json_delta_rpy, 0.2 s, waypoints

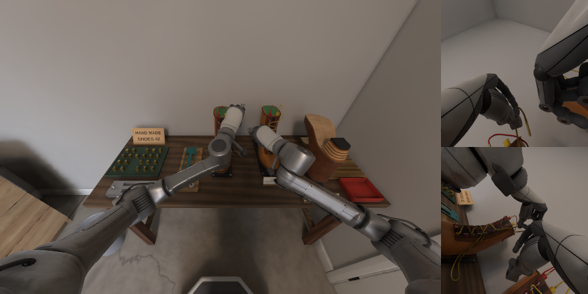R 660 -155 202, 77 6 -64, 47 62 62, 5, tips 17 35 122, 19 66 124, 7 47 80, -11 43 71. L 725 -86 289, 92 -21 -34, -28 26 -92, 0, tips 18 -43 123, 20 -58 125, 7 -49 67, -12 -47 60. Base. Head 0 42. Camera 139 -1 617, 74 0 -67, 0 -100 0

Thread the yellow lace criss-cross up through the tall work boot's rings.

{"right": {"position": {"x": -10.1, "y": 11.5, "z": 2.7}, "rotation": {"roll": -14.1, "pitch": -3.3, "yaw": 4.9}, "thumb": {"thumb_x": 0.1, "thumb_y": -0.1, "thumb_z": 0.0}, "index": {"index_x": 0.0, "index_y": -0.1, "index_z": -0.1}, "middle": {"middle_x": -0.1, "middle_y": -0.2, "middle_z": 0.0}, "ring": {"ring_x": -0.1, "ring_y": 0.5, "ring_z": -0.4}}, "left": {"position": {"x": 2.8, "y": -0.7, "z": 52.5}, "rotation": {"roll": 3.6, "pitch": -3.4, "yaw": -0.1}, "thumb": {"thumb_x": 0.9, "thumb_y": -9.0, "thumb_z": -3.4}, "index": {"index_x": 1.2, "index_y": 8.8, "index_z": -4.3}, "middle": {"middle_x": 0.0, "middle_y": 0.7, "middle_z": 0.2}, "ring": {"ring_x": 0.0, "ring_y": -0.1, "ring_z": 0.0}}, "base": {"forward": -0.1, "left": -0.1, "turn_left": 0.0}}
